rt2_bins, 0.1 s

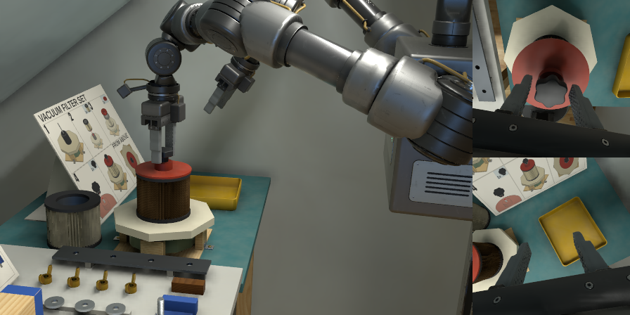R 546 -253 275, 53 -10 -84, -18 -98 0, 62. L 599 -13 212, 0 0 -100, -13 -99 0, 54. Base. Camera 207 1125 575, 19 -94 -29, -98 -21 4

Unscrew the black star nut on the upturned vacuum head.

0 128 128 128 128 128 128 112 128 128 128 128 128 89 129 128 128 128
